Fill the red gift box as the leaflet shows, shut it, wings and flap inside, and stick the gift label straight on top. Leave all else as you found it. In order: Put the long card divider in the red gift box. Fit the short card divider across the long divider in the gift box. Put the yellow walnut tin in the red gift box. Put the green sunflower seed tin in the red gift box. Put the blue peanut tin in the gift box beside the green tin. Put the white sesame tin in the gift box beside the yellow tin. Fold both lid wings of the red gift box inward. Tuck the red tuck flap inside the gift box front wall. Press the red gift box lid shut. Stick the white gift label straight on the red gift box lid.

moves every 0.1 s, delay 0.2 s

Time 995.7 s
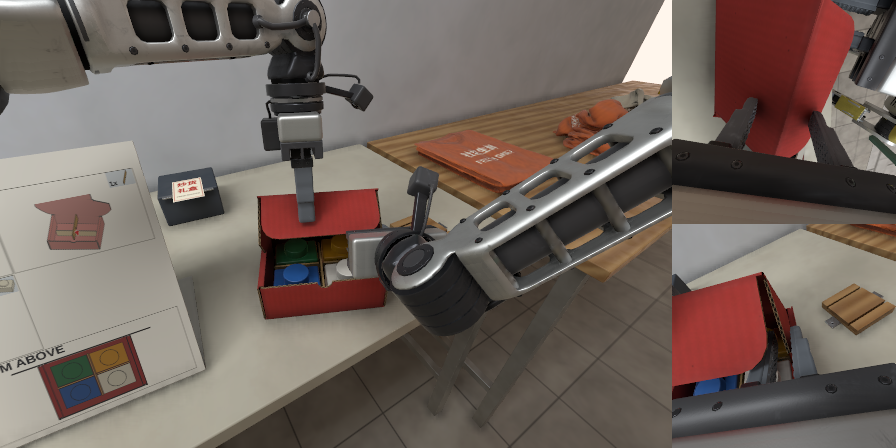C536 R514570343487542590599501513016e576501295 L489558338503598482515482403059e435504299 E500536

R503492482
R504490478
R511488485e512489489 L499503501506500501500
R521489498499500500514e527493484 L499505501512500502494
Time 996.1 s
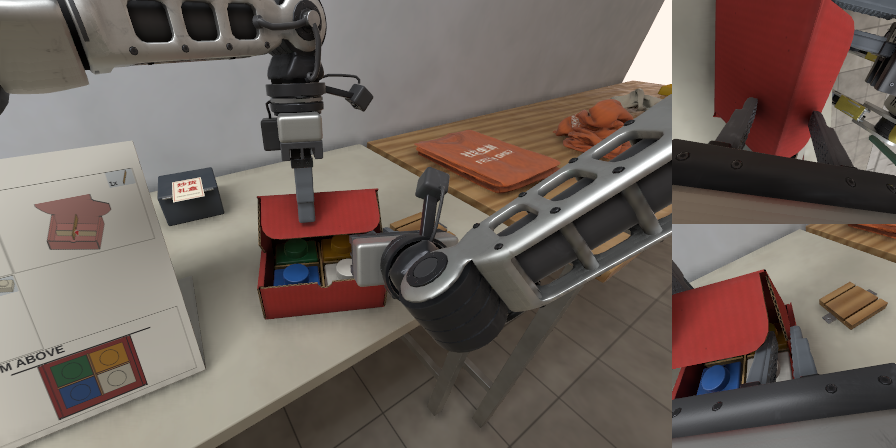C536 R515567337487542590599501514016e577499294 L489558338503598482515482403059e435504299 E500536

R531499508494504498500e538508486 L499506501516500503500
R537511514487509497500e538516488 L500507502516500503493
R535517514483510498500e530514489 L500510498517499503500
R530518510482509500500e526515490 L501514493518499503500
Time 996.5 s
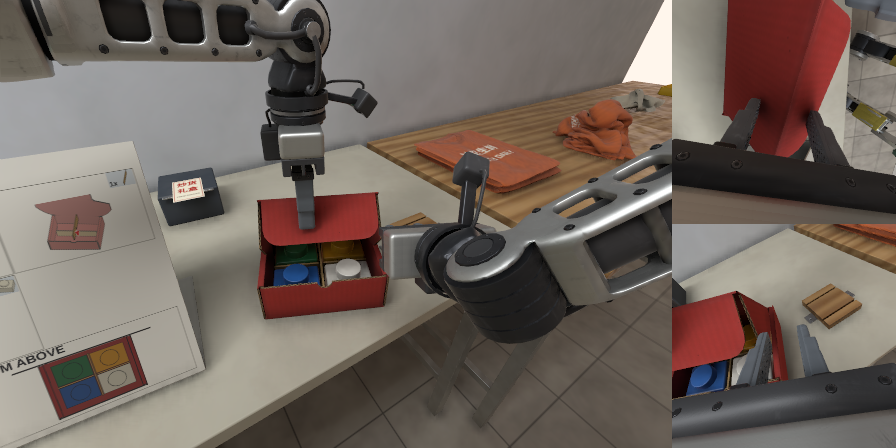C536 R525565337492548587600500509030e588498288 L489560338500600500515500401049e431501297 E500536

R524517506482506502500e522513490 L501516491518500503500
R519516504482504505500e517508489 L501516492518500503500
R512513503483502508500e514504489 L501517492518500502500
R506511502485501510500 L501518493518500503500
